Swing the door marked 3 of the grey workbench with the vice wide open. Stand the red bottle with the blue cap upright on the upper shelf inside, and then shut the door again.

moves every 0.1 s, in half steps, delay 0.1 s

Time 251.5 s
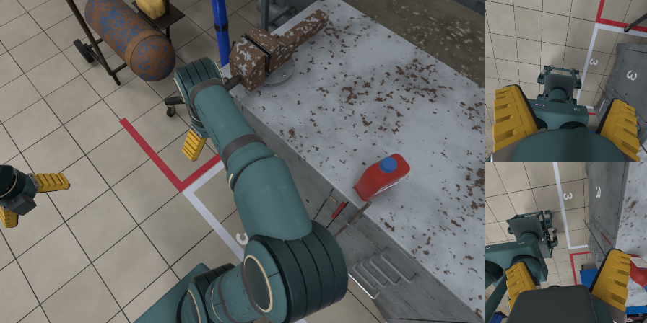C564 R477654338500600500575500567087e511594261 L381660304500600500574500567087e385597221

hold
R506510509503502502500
R513528523505506506500
R522548539510510510500
R527564553515512513500
R531574558520514514500
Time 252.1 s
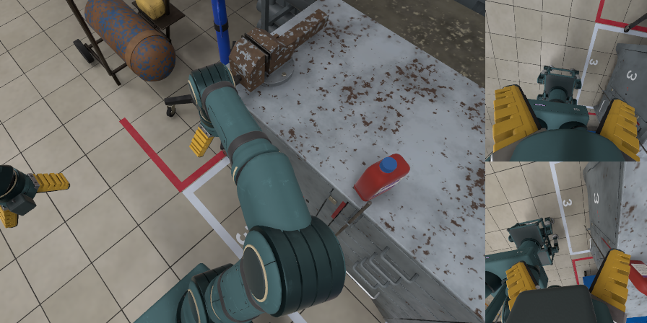C564 R481661344495600506578500563087e510594263 L381660304500600500574500567087e385597221

R530578559520518514500
R528578558520520514500
R528584558521520512500
R526586557522522510500
R521586554522524510460
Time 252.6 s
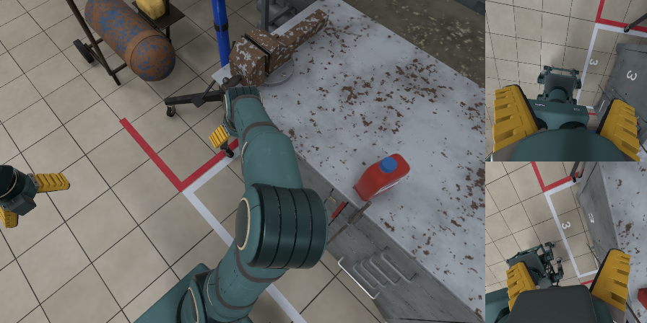C564 R489683360486596525588500548087e508595274 L381660304500600500574500567087e385597221

R516588550520526509460
R515592549519528508460
R511590544518528505500
R507590539518530502460
R502588533516530501473
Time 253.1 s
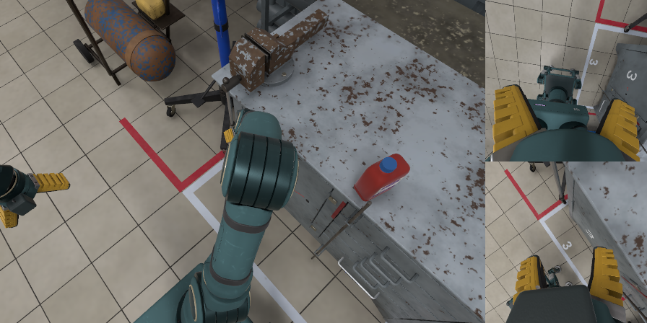C564 R493708374488589544597500525055e502600294 L381661304500600500574500567087e385597221

R497590529515534503500
R486590527513536502500
R477582526512534501500
R470580523510536500500
R468578519510536500500e462564573
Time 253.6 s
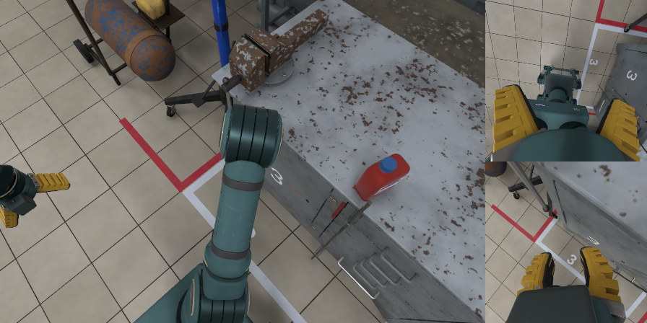C564 R490731381504583556600500494041e499613316 L381660304500600500574500567087e385597221

R464576517508536498500e456568567
R460574516508536498500
R454572514507536497500
R455570513507536497500
R453568512505536496500
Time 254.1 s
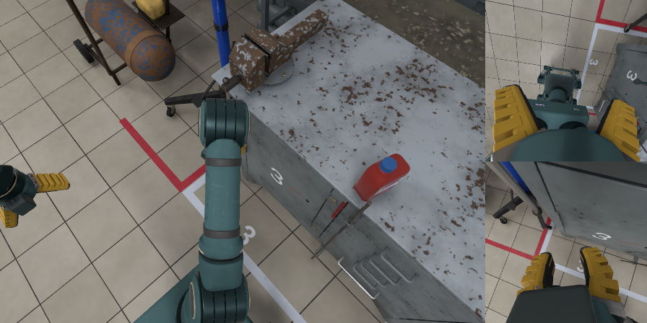C564 R480752386524579557592500460041e485631334 L381660304500600500574500567087e385597221

R452566510504536498500
R450566509504536498500
R451562508504534498500e446574521
R453554504502530497500
R463542504501524498500
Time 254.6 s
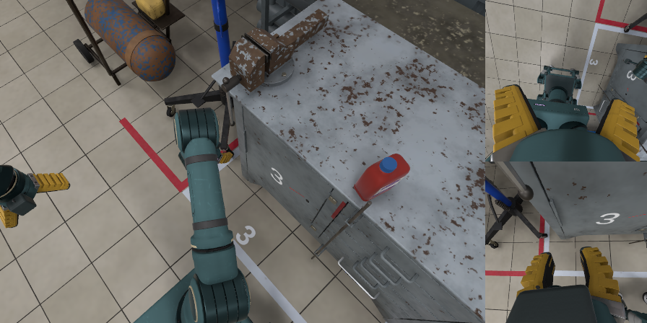C564 R467769389544576548574500432041e468652343 L381661304500600500574500567087e385597221

R476526503501514498500
hold
R497502501
hold
hold
R509514516505500496500
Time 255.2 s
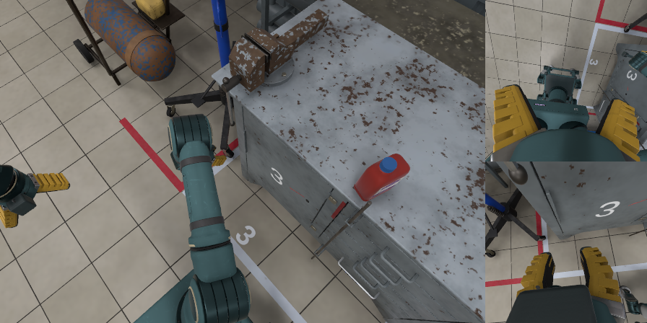C564 R462774389549575544567500426041e462660344 L381660304500600500574500567087e385597221

R519528532508502491500
R528544548511500488500
R532550559513500487500
R537552559515500486500
R537550559515500486500
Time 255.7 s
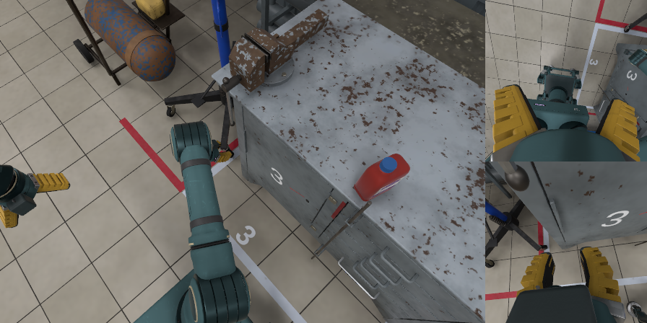C564 R468783399555567549567500426041e460673346 L381660304500600500574500567087e385597221

R535546555512498489500
R537542552510498490500
R538536548507500493500
R539530542
R537520535
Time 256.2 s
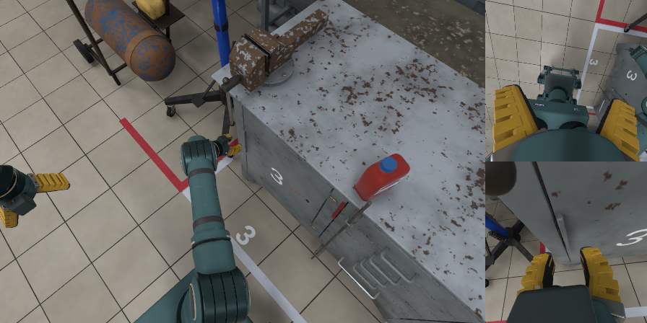C564 R478795413562556555567500425041e462695345 L381660304500600500574500567087e385597221

R533514530
R528510526
R522508520
R513504513
hold
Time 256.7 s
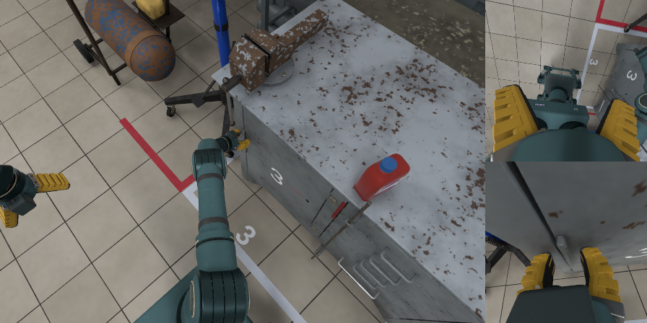C564 R487799421562556556567500425041e468704345 L381660304500600500574500567087e385597221

hold
R500498500501498498460
hold
R500500500500500500500
hold
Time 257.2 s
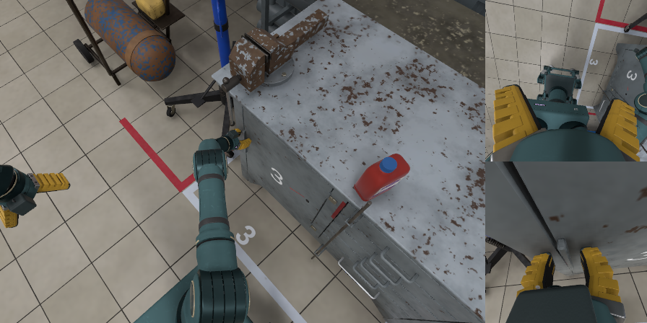C564 R487799422562555556567500426041e468704344 L381660304500600500574500567087e385597221

hold
hold
R500502500
R494502491500496500500
R482502480500492500500
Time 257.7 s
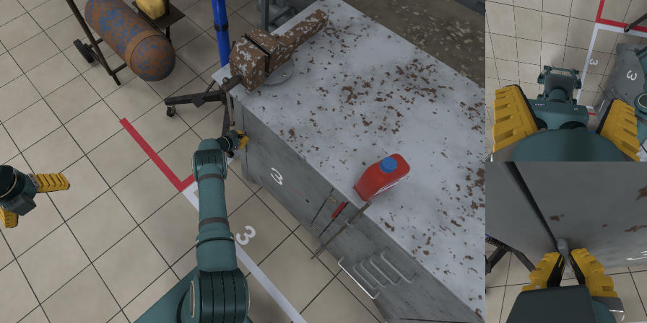C564 R487798422562555556567500426007e468704344 L381660304500600500574500567087e385597221

R471502468500490500500
R463502458500488500500
R459502447500484500500
R456502441499482502500
R454502432497480501500
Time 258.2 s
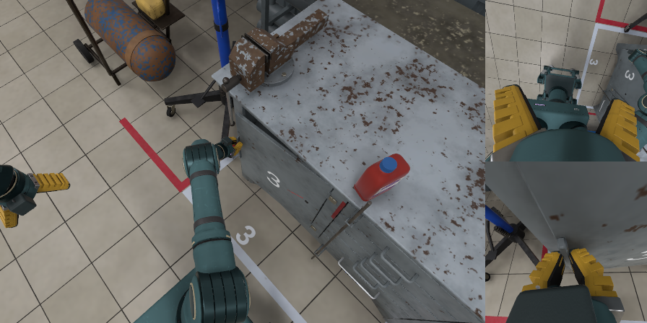C564 R478798413555555563575501434007e461696345 L381661304500600500574500567087e385597221

R455502428498478499500
R459502426500478500500
R465502427500480500500
R470502434498482499500
R477502445498486499500
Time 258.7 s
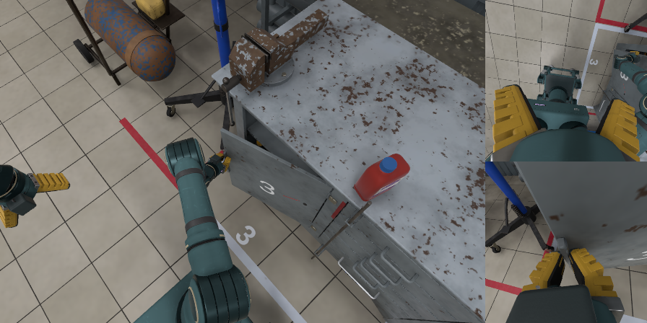C564 R466798394541555573587501451007e452689344 L381661304500600500574500567087e385597221

R489502470499492502500
hold
R503502499
hold
R501502498500500500525
hold
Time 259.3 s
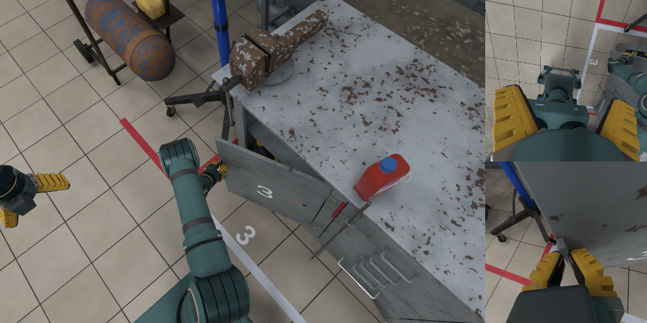C564 R462798386535555576590501457007e449687343 L381660304500600500574500567087e385597221

hold
R502502501
R499498497
R494484484498502499500
R489464470497504501500e499458502
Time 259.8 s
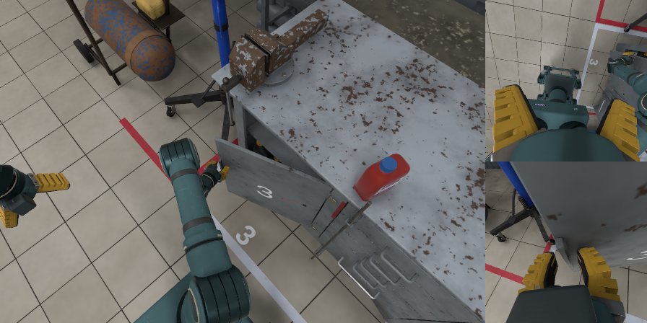C564 R463799386535555575590501457033e449688343 L381660304500600500574500567087e385597221

R491436464493510503500
R499414470489516505467
R506400480487518508500
R515394489484520509500
R521392498483524510500
